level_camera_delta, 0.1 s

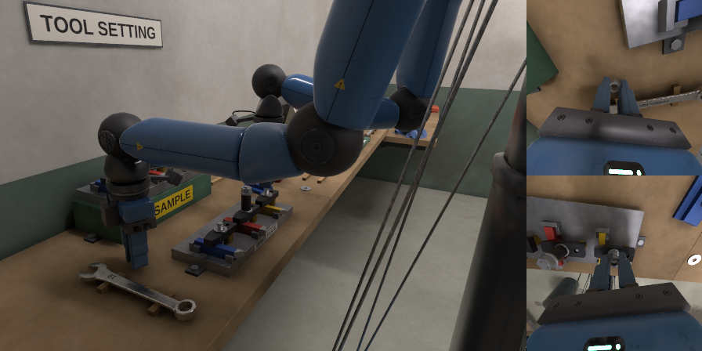R 15 278 762, 0 100 0, 17 0 99, 18. L -220 351 541, 0 100 0, 62 1 -79, 18. Base. Camera 375, 1 33 94, 100 -3 0

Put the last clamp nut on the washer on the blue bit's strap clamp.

R500502500500500500492 L505482501500494500492 B500500500
